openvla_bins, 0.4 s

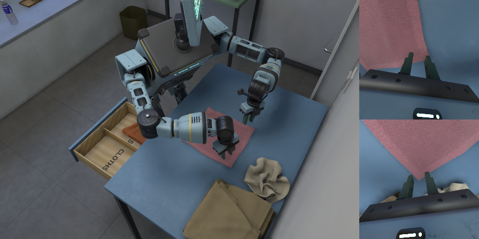R 215 160 1283, 16 62 77, 83 -51 24, 29. L 343 6 1403, -4 69 72, 89 -30 34, 29. Base. Camera 1962, -3 -63 -77

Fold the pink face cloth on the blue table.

113 117 132 132 148 175 85 112 118 132 135 166 160 86 128 128 128
